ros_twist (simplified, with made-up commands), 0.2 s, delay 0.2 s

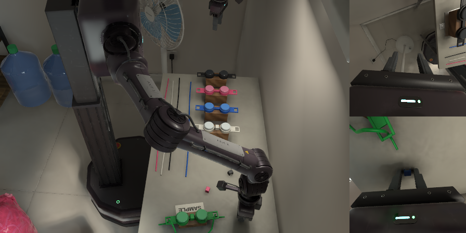R 414 -567 20, 0 0 -100, 35 94 0, 30. L 502 290 196, 0 0 -100, -55 -83 0, 47. Base. Camera 133 -992 1057, 8 65 -76, 99 -13 -1

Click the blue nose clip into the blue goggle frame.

right_twist: {linear: {x: 0.003, y: 0.000, z: -0.002}, angular: {x: 0.00, y: 0.00, z: 0.00}}
right_gripper: {position: 0.000}
left_twist: {linear: {x: 0.000, y: 0.000, z: 0.000}, angular: {x: 0.00, y: 0.00, z: 0.00}}
left_gripper: {position: 0.047}
cmd_vel: {linear: {x: 0.000, y: 0.000}, angular: {z: 0.00}}
